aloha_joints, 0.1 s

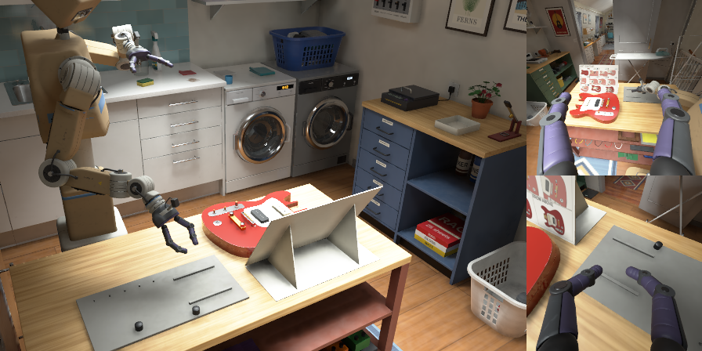R joints -27 5 34 110 11 -45 115, 231 -623 112, 42 -64 -64, -84 -54 0, 34, tips 0 -26 146, 0 25 147. L joints 66 24 -44 139 -57 -21 -165, 295 -60 524, 21 -95 -21, -98 -21 0, 126, tips 0 75 146, 0 -74 147. Torso joints 686. Base. Camera -118 -1797 979, 40 79 -46, 90 -44 3
[1.146, 0.424, -0.765, 2.419, -0.999, -0.368, -2.885, 1.00, 0.000, 0.075, 0.146, 0.000, -0.074, 0.147, -0.478, 0.088, 0.586, 1.916, 0.192, -0.785, 2.006, 0.27, 0.000, -0.026, 0.146, 0.000, 0.025, 0.147, 0.686, 0.000, 0.000, 0.000]

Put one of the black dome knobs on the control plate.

[1.145, 0.424, -0.766, 2.419, -0.998, -0.369, -2.886, 1.00, 0.000, 0.075, 0.146, 0.000, -0.074, 0.147, -0.453, 0.082, 0.670, 1.854, 0.306, -0.803, 2.006, 0.27, 0.000, -0.026, 0.146, 0.000, 0.025, 0.147, 0.686, 0.000, 0.000, 0.000]
